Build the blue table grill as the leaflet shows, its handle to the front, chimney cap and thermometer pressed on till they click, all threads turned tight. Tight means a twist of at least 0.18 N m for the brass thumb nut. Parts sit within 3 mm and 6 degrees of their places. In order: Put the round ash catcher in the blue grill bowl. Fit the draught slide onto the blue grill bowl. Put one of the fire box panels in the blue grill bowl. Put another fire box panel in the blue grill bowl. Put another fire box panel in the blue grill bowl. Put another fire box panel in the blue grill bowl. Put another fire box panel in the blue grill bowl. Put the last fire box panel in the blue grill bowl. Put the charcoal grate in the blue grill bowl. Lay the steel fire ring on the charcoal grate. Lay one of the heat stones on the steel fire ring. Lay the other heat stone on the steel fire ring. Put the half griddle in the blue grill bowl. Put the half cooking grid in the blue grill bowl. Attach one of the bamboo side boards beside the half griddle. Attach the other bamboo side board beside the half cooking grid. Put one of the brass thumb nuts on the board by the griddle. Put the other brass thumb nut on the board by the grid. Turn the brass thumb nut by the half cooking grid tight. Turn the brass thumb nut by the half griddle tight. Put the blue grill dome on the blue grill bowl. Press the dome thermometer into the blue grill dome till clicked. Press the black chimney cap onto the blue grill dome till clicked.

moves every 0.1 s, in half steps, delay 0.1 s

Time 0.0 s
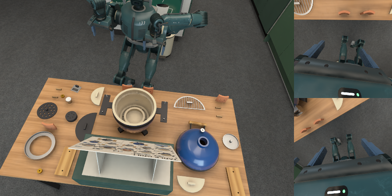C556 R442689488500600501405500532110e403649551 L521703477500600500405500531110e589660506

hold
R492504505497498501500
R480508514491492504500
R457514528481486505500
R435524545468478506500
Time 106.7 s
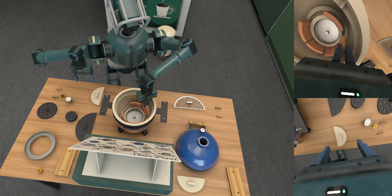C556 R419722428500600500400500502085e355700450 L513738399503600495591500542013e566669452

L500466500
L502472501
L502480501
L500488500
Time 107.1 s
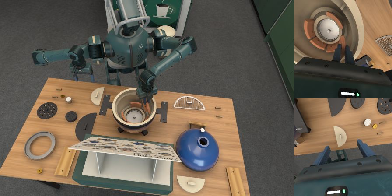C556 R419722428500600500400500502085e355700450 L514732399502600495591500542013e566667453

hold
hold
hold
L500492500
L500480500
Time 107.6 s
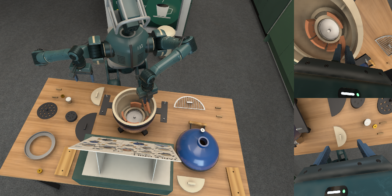C556 R419722428500600500400500502085e355700450 L514731399503600495591500542013e566667453

L500462500
L499448502
L502438504502500501500
L505434510506500501500
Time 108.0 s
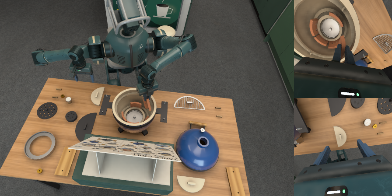C556 R419722428500600500400500502085e355700450 L513722399502600495591500542013e565664455

L516434528511498504500
L523444547520498510500
L534464560527498514500
L539486570533498515500e547510523
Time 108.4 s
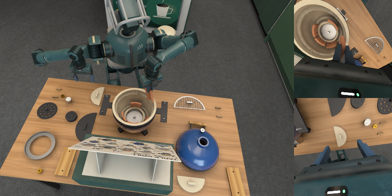C556 R419722428500600500400500502085e355700450 L519708409495599510590500543013e570662460

L539520570535498516500e553522520
L539552568533498515500e561536516
L534580560529498513500e561548511
L531596554528498512500e556556508
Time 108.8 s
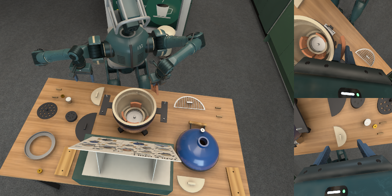C556 R419722428500600500400500502085e355700450 L527718424483593533589500545013e583669464

L530602551525498513500e550558507
L528606550525498513500e546560509
L528602547523498512500e540560508
L527600544522498511500e534560506
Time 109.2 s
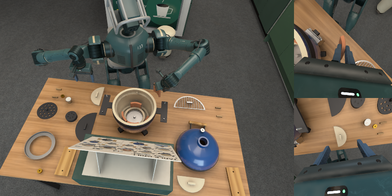C556 R419722428500600500400500502085e355700450 L533741435474583550589500546013e593683465

L520590536516500508500e522550502
L513576524510500506500
L509552512505500503500
L504530505
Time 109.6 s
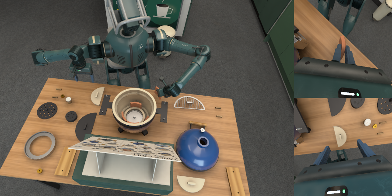C556 R419722428500600500400500502085e355700450 L536758441470576557589500546013e597692465

L500512500
hold
hold
hold
hold
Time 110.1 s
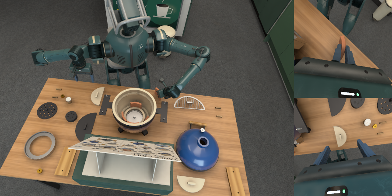C556 R419722428500600500400500502085e355700450 L536760441470577557589500546013e597693465

L500502500
L501506498503500499500
L501508498
L501506498
L501508498
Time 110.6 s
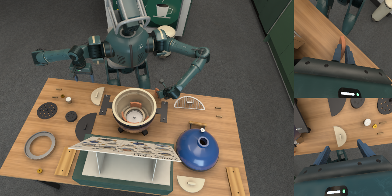C556 R419722427500600500400500502085e355700450 L536761441470576558589499546013e597694464

L500508500
L500508500
L500508500
L500510500
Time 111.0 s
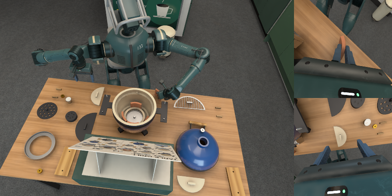C556 R419722428500600500400500502085e355700450 L537763441470576558589499546013e597695464

L500510500
L500510500
L500500500
hold
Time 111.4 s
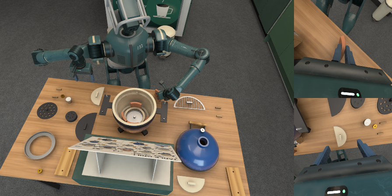C556 R419722428500600500400500502085e355700450 L536764441471576558589499546013e597695463

hold
hold
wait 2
L500500500500500500511
hold
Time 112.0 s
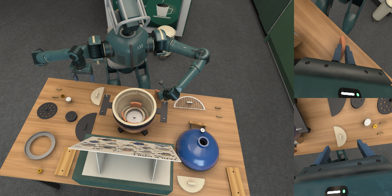C556 R419722428500600500400500502085e355700450 L536764441470576558589499546014e597695464

hold
hold
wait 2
R513500494500496500460 L500492500
R530500485500492500460 L500482500
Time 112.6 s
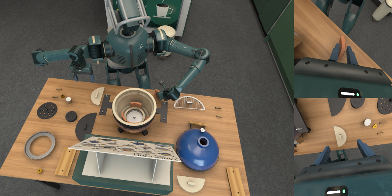C556 R419722427500600500400500501084e355700450 L536764441471576558589499546024e597695464

R554500472500484500460 L500468500
R576500459500478500460 L500454500498498499500
R590502452500472500460 L500450500490498494500
R599500448500470500460e577460423 L502450501477498488500
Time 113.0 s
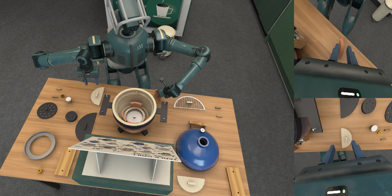C556 R435723419499600500401499484043e366692434 L536755441472579555588499547024e597690467

R601500449498470499460e583466429 L500454500461496479500
R602500447498470499466e589472434 L500460500449494472508
R603500445499468497500e592480441 L500466500446494470500
R602500447499468497500e594486449 L502474501449494472500
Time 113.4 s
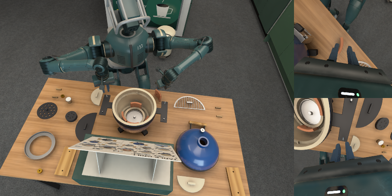C556 R458723407499600500407500462007e386686420 L537746441488597523586499551032e599679477

R603500445498470499500 L501490498460494478500
R601500444498470499500 L501510498473496486500
R604502444500468500500 L500520500488500493500
R603502445498470499500 L500522500497500498500
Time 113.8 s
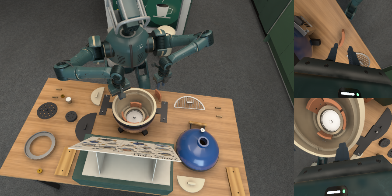C556 R478723396500600501417500444000e403684412 L537746441499600501585500553032e599675481

R600500446498470499500 L500514500
R600500446498470499500
R597508448498470499500
R583516455498474499500
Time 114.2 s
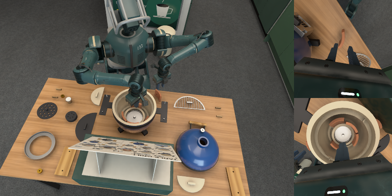C556 R500724385500600501432500426000e428685409 L537748441500600500585500553032e598675480

R560534466498482499500 L500500500
R537552478498488499500
R518560485
R504560493
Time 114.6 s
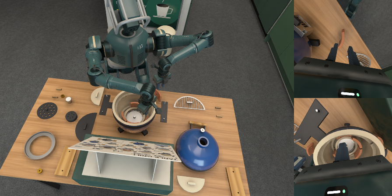C556 R512733379500600500442500418000e444690410 L537748441500600500585500553032e599676480

R498544499
R500526500
R500512500
hold
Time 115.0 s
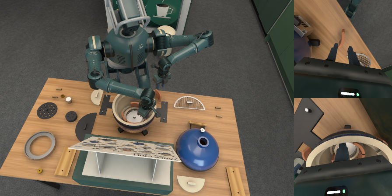C556 R512742378500600500442500418000e444694408 L537748441500600500585500553032e599676480

hold
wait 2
R500502500e499494502
R498506499
R498508499
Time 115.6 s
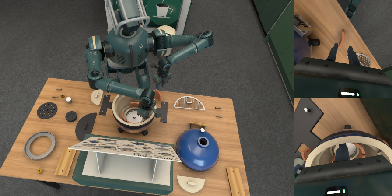C556 R512742378500600499442499418000e443694408 L537748441500600500585500553032e599676480

R499510497502500501500
R501512498
R500510500
R498510499
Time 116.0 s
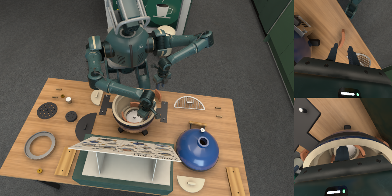C556 R512744378499600500442500418000e444695408 L537748441500600500585500553032e599676480

R498510499
R500510500
R500510500
R498510499502500501500
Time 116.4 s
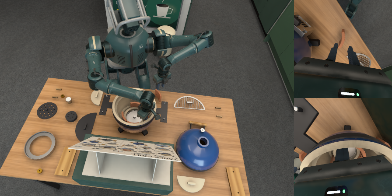C556 R512746378499600500442500418000e443696408 L537748441500600500585500553032e599676480

R498510499
R500510500
R502510501
R500510500
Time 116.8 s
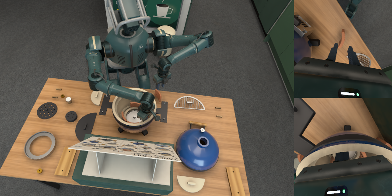C556 R511749378499600501442500418000e443698408 L537748441500600500585500553032e599676480

R500512500
hold
R500500500
hold
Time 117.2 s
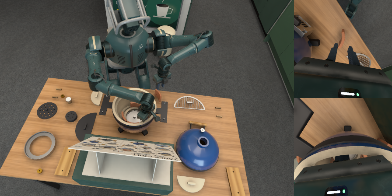C556 R511750378499600501442500418000e443698408 L537748441500600500585500553032e599676480

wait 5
R497502501
R496502502
R493502503
R491504504
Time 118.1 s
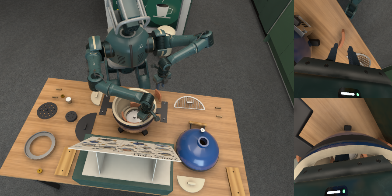C556 R511750378499600501442500418000e442698407 L537748441500600500585500553032e599676480

R491502504
R491502504
R492504505
R493504503
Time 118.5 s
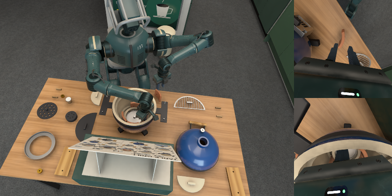C556 R510750379499600501442500418000e440698407 L537748441500600500585500553032e599676480

R495502501
R496502500
hold
hold
